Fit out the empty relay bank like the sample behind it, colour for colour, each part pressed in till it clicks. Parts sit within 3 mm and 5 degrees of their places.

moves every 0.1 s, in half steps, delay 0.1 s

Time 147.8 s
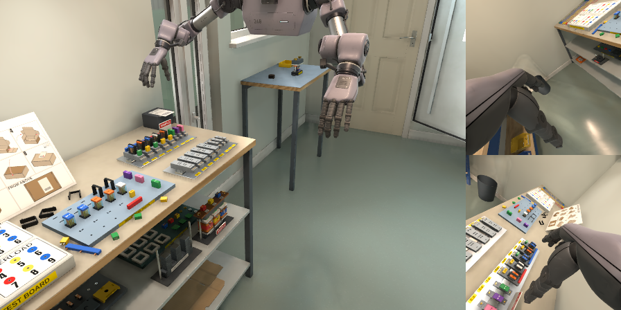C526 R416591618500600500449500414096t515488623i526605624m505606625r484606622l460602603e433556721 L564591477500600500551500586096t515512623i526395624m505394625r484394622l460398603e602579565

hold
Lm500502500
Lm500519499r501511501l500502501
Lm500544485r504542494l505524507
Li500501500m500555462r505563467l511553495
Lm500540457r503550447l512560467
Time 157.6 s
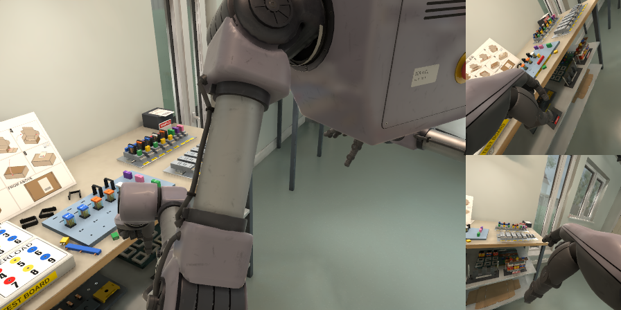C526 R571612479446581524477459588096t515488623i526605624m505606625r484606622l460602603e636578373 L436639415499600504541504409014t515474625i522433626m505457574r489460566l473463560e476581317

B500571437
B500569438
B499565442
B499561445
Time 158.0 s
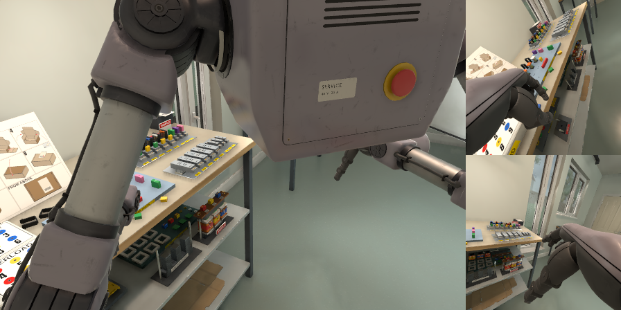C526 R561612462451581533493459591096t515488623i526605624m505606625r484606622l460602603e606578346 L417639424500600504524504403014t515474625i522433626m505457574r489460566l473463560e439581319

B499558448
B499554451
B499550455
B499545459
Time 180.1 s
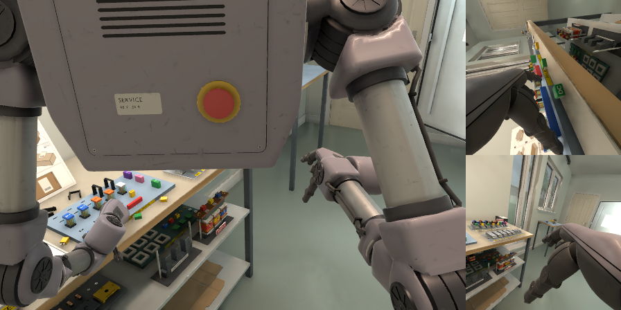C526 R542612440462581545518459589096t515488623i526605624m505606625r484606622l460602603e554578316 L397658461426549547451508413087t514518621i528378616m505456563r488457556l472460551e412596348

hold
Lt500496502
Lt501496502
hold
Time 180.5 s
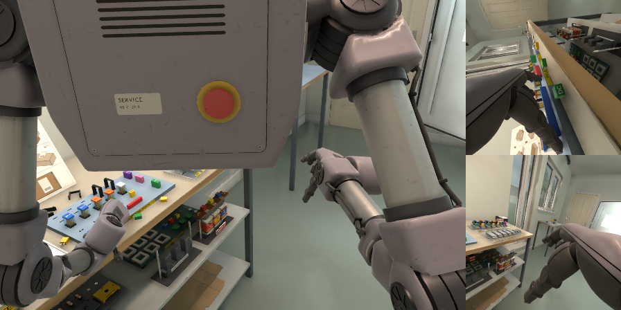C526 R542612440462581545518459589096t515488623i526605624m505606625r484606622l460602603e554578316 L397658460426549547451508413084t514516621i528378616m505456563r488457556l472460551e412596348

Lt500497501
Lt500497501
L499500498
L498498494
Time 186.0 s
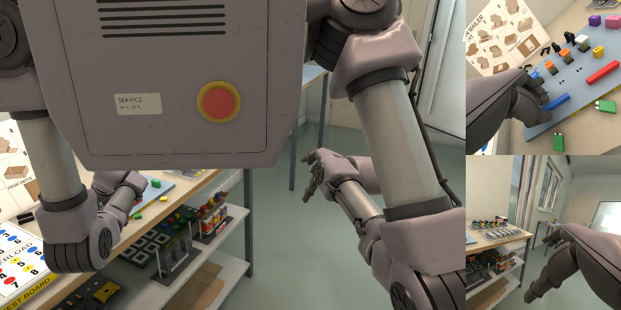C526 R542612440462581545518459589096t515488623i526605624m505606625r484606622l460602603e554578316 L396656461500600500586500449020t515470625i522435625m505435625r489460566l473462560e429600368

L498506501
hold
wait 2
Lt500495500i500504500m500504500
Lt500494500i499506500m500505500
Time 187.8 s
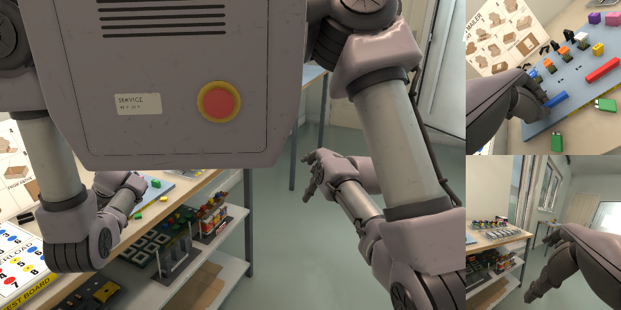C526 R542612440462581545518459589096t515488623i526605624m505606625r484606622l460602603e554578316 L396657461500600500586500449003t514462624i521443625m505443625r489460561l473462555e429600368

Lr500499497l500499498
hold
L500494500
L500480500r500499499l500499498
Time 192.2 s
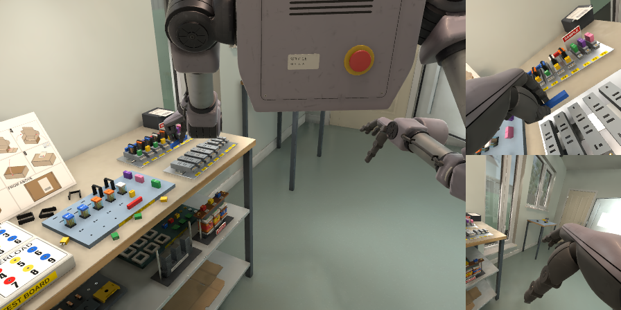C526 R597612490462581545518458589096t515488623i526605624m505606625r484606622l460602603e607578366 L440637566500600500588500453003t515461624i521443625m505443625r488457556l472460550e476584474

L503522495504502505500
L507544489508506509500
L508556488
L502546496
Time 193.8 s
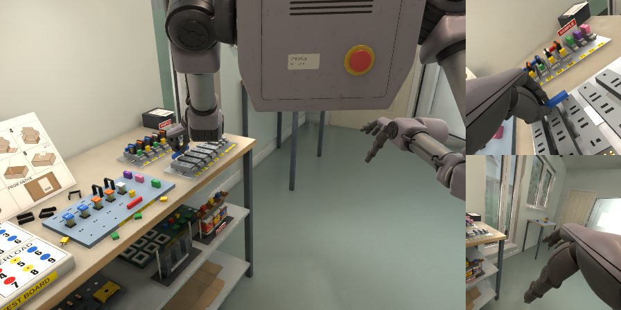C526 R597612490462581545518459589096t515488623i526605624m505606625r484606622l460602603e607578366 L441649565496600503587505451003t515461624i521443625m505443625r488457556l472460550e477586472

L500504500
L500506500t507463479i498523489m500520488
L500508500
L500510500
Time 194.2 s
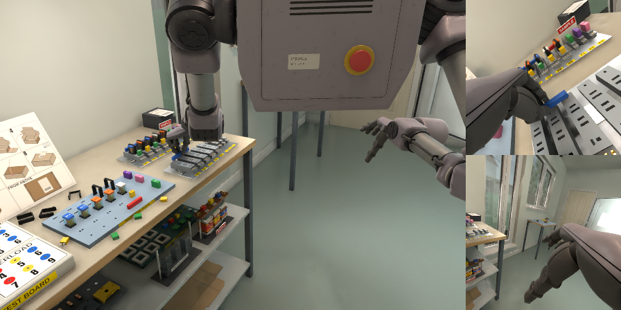C526 R597612490462581545518459589096t515488623i526605624m505606625r484606622l460602603e607578366 L441650564495600502587505451003t515462624i521443625m505443625r488457556l472460550e477586472

L500510500
L500512497
L502514496
L502518493
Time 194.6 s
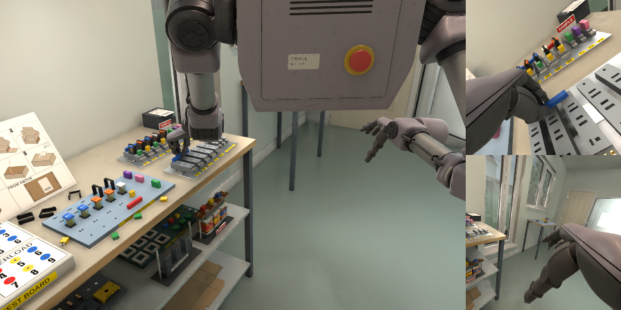C526 R597612490462581545518458589096t515488623i526605624m505606625r484606622l460602603e607578366 L441652565495600503587506451003t515462624i521443625m505444625r488457556l472460550e477585473

L504522489500500500500
L504528486
L504532486
L504532486t506461478i498521490m500518490
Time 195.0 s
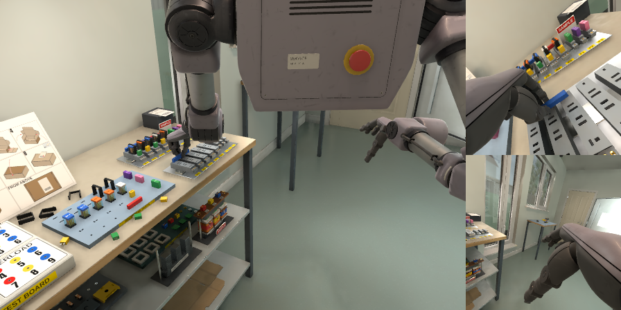C526 R597612491462581545518458589096t515488623i526605624m505606625r484606622l460602603e607578366 L441652565494600504587507451003t515462624i521444625m505444624r488457556l472460550e478586472

hold
hold
L504520489t503479492i499511496m500510496
L502508493t501500500i500501500m500501500
L500502497t500501500i500499500m500500499
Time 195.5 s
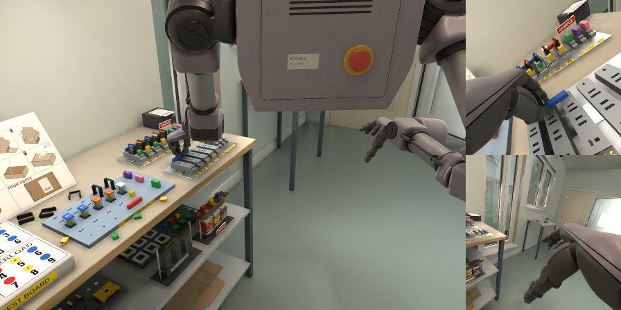C526 R597612491462581545518458589096t515488623i526605624m505606625r484606622l460602603e607578366 L441652565495600504587506451005t515463624i521443626m505443625r488457556l472460550e477586472

L500500497m500500499
L502498499t500500499i500500499m500500499
Lt500501500i500500499m500499500
L500498500t500505500i500496500m500496500
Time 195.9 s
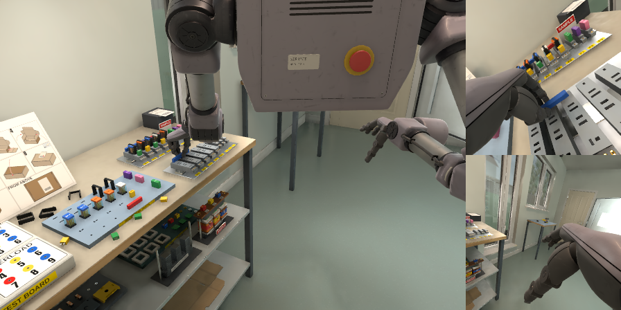C526 R597612490462581545518458589096t515488623i526605624m505606625r484606622l460602603e607578366 L441652565495600503587506451009t515464624i522440625m505441625r488457556l472460550e477585472

Lt500508500i501493500m500492500r500502504l500501504
Lt500506500r500501505l501503505
L500496500i500497500m500497500r500501505l501502506
L500484500m500501500r500501505l500501505
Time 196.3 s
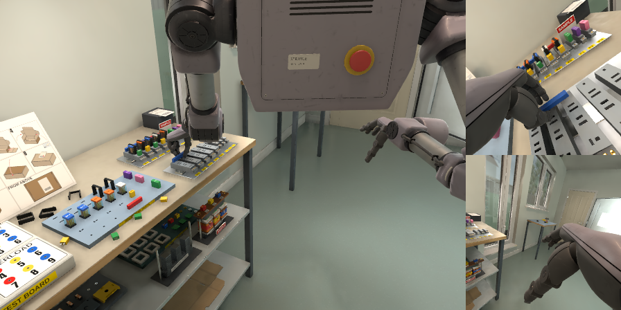C526 R597612490462581545518459589096t515488623i526605624m505606625r484606622l460602603e608578366 L441651565495600503587506451022t515471624i522434625m505433625r488458561l473462555e477585472

L496470495i500501500r500501504l500500504
L480458473r500501504
L459456445
L441464417499500498500
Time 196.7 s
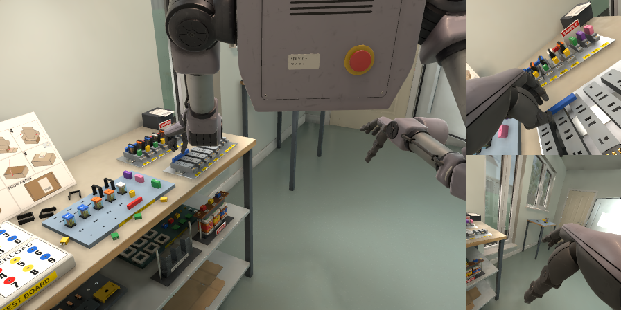C526 R597612491462581545518459589096t515488623i526605624m505606625r484606622l460602603e608578366 L437643559495600503587506451022t515472624i522435625m505435625r489459566l473462559e475590465

L428472401
L421480394497500497500
L420486392
L420490392
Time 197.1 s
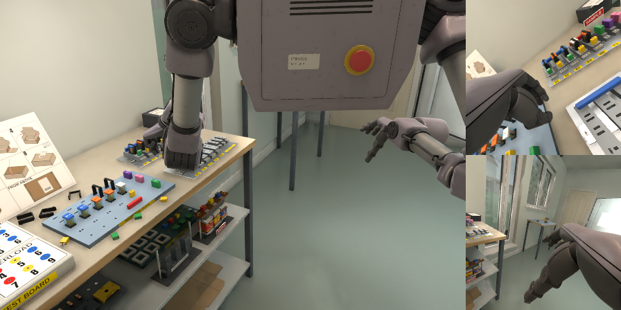C526 R597612490462581545518459589096t515488623i526605624m505606625r484606622l460602603e608578366 L421639537497600502587504451022t515472624i522435625m505435625r489459566l473462559e459596443

L423494392499500498500
L423498392497502497500
L421502394
L420504392
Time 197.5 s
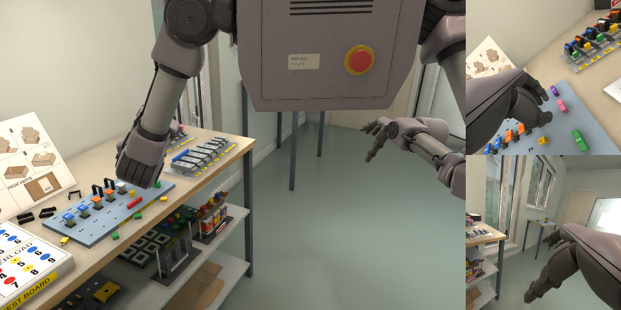C526 R597612490462581545518459589096t515488623i526605624m505606625r484606622l460602603e608578366 L405638515498600501587503450022t515472624i522435625m505435625r489459566l473462559e437589419

L422508391499500498500
L420514389497500497500
L424520397
L442526421
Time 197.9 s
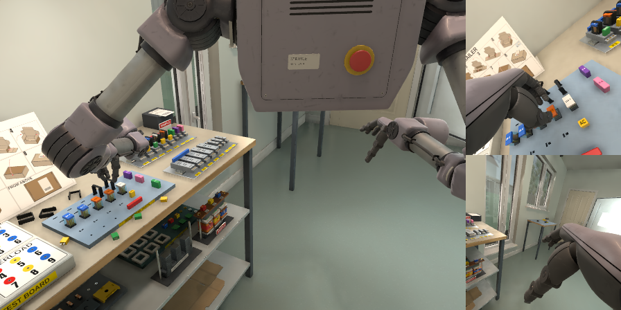C526 R597612490462581545518459589096t515488623i526605624m505606625r484606622l460602603e608578366 L389641493499600500586501450022t515472624i522435625m505435625r489459566l473462559e414565402

L461528444499500498500
L483522473
L492510491
hold
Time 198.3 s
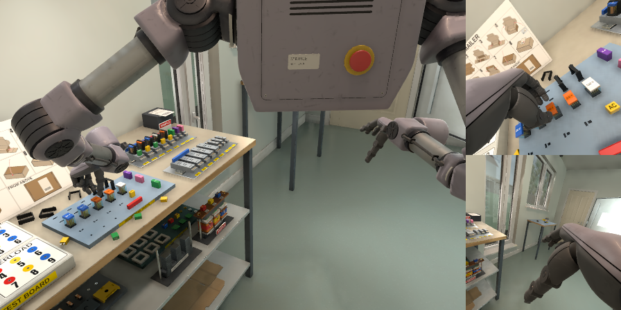C526 R597612490462581545518459589096t515488623i526605624m505606625r484606622l460602603e608578366 L384645485500600500586500450022t515472624i522435625m505435625r489459566l473462559e410559399

hold
L500506500t500503500i500497500m500497500
L499512498t500506500i501494500m500494500
L499516498t500508500i501492500m500492500
L499516498
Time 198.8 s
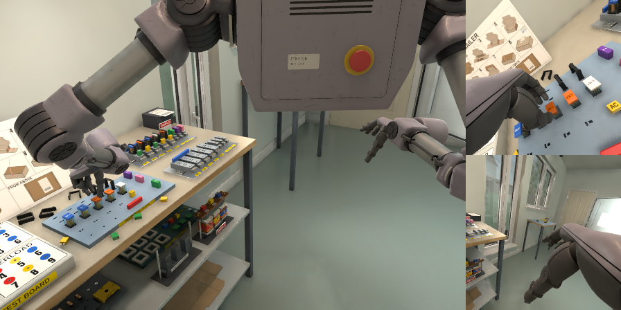C526 R597612490462581545518458589096t515488623i526605624m505606625r484606622l460602603e607578366 L384647485500600500586500450030t515476624i522431625m505431625r489459566l473462559e413562399

L500516500
L501516502
L500516500
L500516500
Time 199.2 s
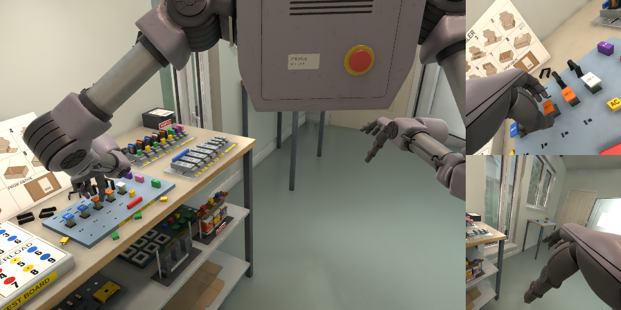C526 R597612490462581545518458589096t515488623i526605624m505606625r484606622l460602603e607578366 L384650485500600500586500450038t515480624i523426625m505427625r489459566l473462559e416566399

L500516500
L500518500
L500516500
L500512500
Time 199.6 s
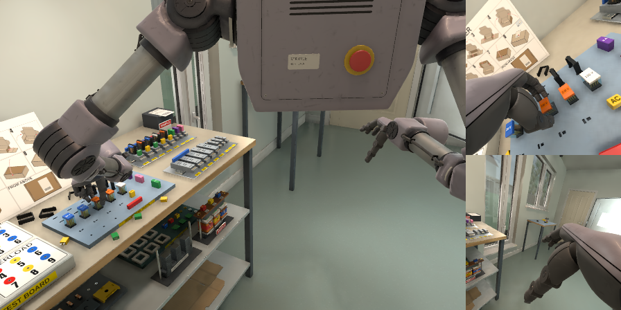C526 R597612490462581545518459589096t515488623i526605624m505606625r484606622l460602603e607578366 L384654485500600500586500450038t515480624i523426625m505427625r489459566l473462559e419570399

hold
L500502500
hold
hold
hold
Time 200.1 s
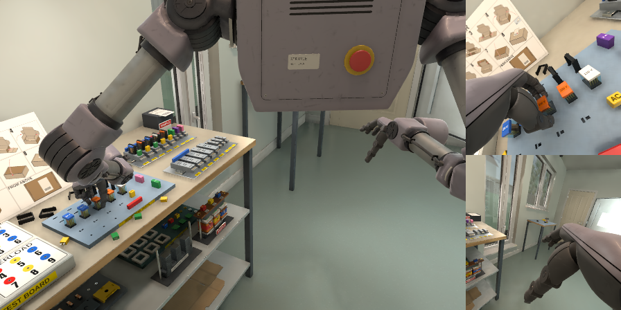C526 R597612490462581545518459589096t515488623i526605624m505606625r484606622l460602603e607578366 L384655485500600500586500450038t515480624i523426625m505427625r489459566l473462559e420571399

Lt500496500i500503500m500503500
Lt500495500i500504500m500504500
Li500504500
Lt500496500i500504500m500504500
Lt500497500i500504500m500504500
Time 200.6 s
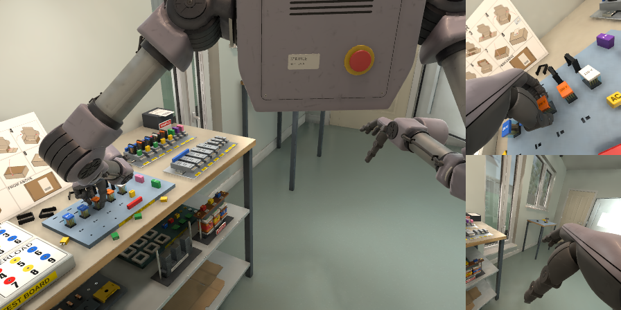C526 R597612490462581545518459589096t515488623i526605624m505606625r484606622l460602603e607578366 L384655485500600500586500450029t515475624i522431625m505431625r489459566l473462559e420571399

Lt500497500i500505500m500504500
Lt500497500i500499500m500499500
Lt501494499i500503499m500502499
Lt502480494i499511497m500510497r500500498l500500498
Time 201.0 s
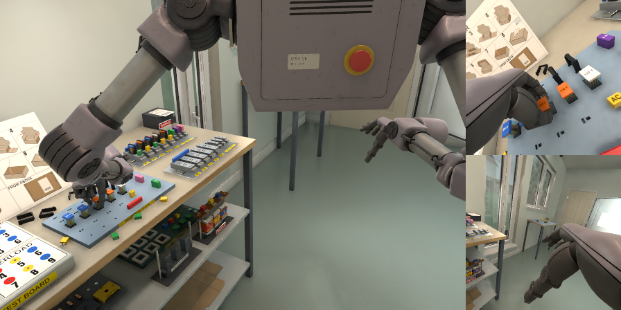C526 R597612490462581545518459589096t515488623i526605624m505606625r484606622l460602603e607578366 L384655485500600500586500450026t515472624i522432625m505432625r489459566l473462559e420571399

Lt504468487i498519494m500517493r500500497
Lt504465484i498520493m500518492l500500497
L500500500t504465484i498520493m500519492r500500497
Lr500500497l500500498
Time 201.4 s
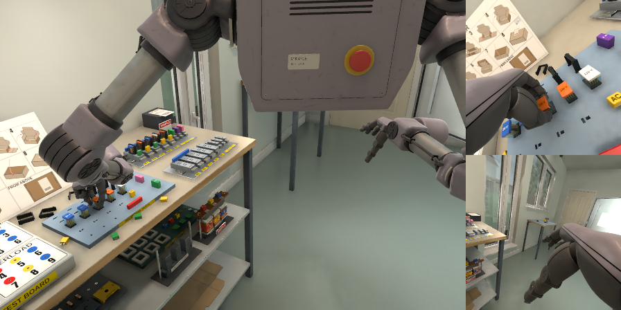C526 R597612490462581545518459589096t515488623i526605624m505606625r484606622l460602603e607578366 L384655485500600500586500450022t514470624i522434625m505433625r489459563l473462556e420571399

Ll500500498
Lr500500497l500500498
hold
L500492500r500499497l500499498
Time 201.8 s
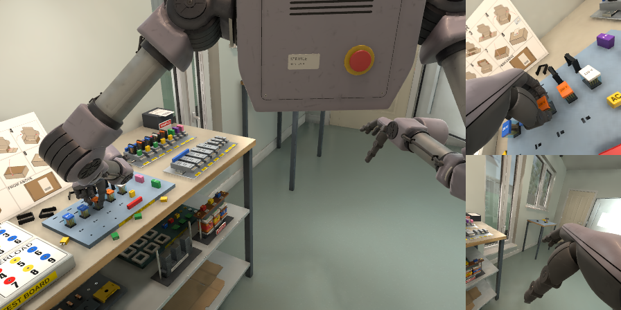C526 R597612490462581545518459589096t515488623i526605624m505606625r484606622l460602603e607578366 L383655485500600500586500450022t514470624i522434625m505433625r489459559l473462554e420571399

L500480500
L502458506500498500500
L507438515500496500500t505465484r500499499l500499498
L519426539500494500500
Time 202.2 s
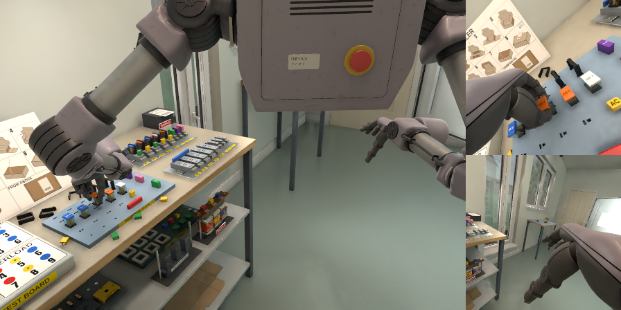C526 R597612490462581545518459589096t515488623i526605624m505606625r484606622l460602603e608578366 L384649486500600500587500451022t514470624i522434625m505433625r488458557l473461552e416567399

L536426564500488500500
L549438587500484500500
L558454600499482498500
L559470605499482498500
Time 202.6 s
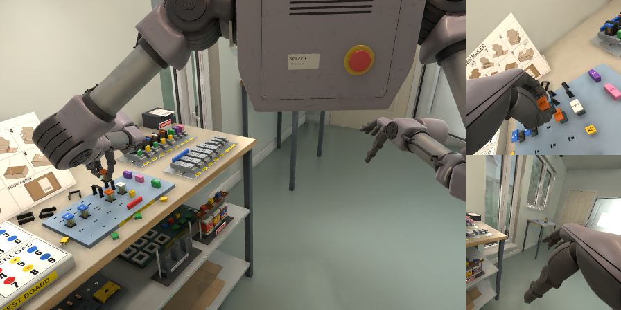C526 R597612490463581545518458589096t515488623i526605624m505606625r484606622l460602603e607578366 L393634502500600500592500460022t514470624i522434625m505433625r488458556l472461551e419573410

L560478609500482500500
L559492607500482500500
L560502606500482500500
L554512593500484500500
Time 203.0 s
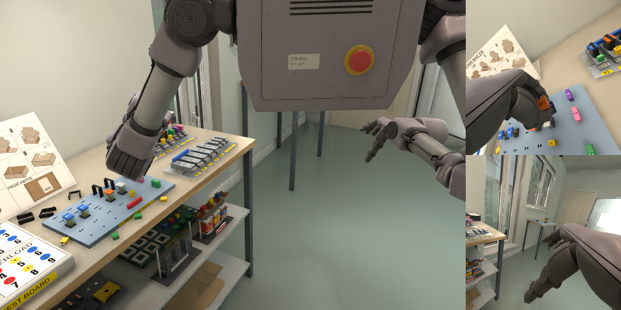C526 R597612490463581546518458589096t515488623i526605624m505606625r484606622l460602603e607578366 L405632524501600500596499473022t514470624i522434625m505433625r488458556l472461551e443591436

L537518566501488502500
L520520536
hold
hold
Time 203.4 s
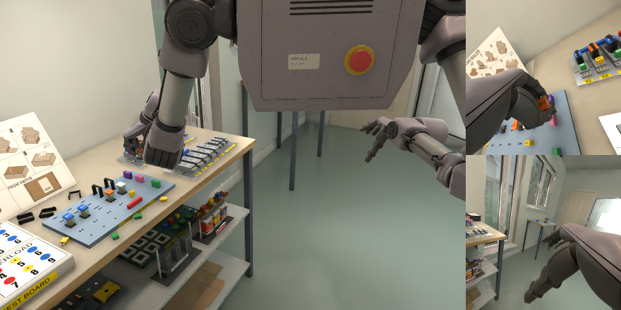C526 R597612490463581545518458589096t515488623i526605624m505606625r484606622l460602603e607578366 L411635534500600500598500478022t514470624i522434625m505433625r488458556l472461551e453592448

hold
hold
L500500500 B501500499
B508497491
B520490476
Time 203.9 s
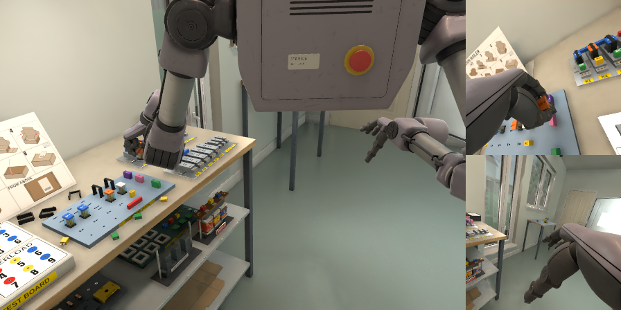C526 R597612490462581545518459589096t515488623i526605624m505606625r484606622l460602603e607578366 L410635534500600500598500478022t514470624i522434625m505433625r488458556l472461551e452592448

B535483459
B545477447
B550475442
B549475443
